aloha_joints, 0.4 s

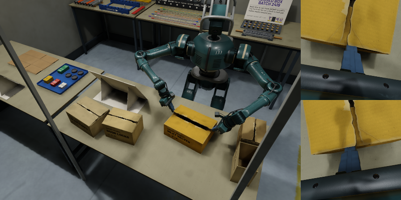R joints 82 52 -93 105 -81 54 -32, 466 -126 121, 10 52 -85, 98 -18 0, 0. L joints 81 42 -89 75 -65 74 -74, 528 165 124, -11 -51 -85, -98 21 0, 0. Torso joints 337. Base. Camera 1415 181 1170, -65 -33 -69, -41 91 -4
[1.420, 0.728, -1.552, 1.316, -1.131, 1.286, -1.298, 0.00, 1.431, 0.910, -1.631, 1.838, -1.415, 0.939, -0.557, 0.00, 0.337, 0.000, 0.000, 0.000]

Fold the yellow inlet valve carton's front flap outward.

[1.513, 0.762, -1.535, 1.383, -1.061, 1.444, -1.169, 0.00, 1.550, 0.921, -1.609, 1.895, -1.265, 1.063, -0.473, 0.00, 0.332, 0.000, 0.000, 0.000]
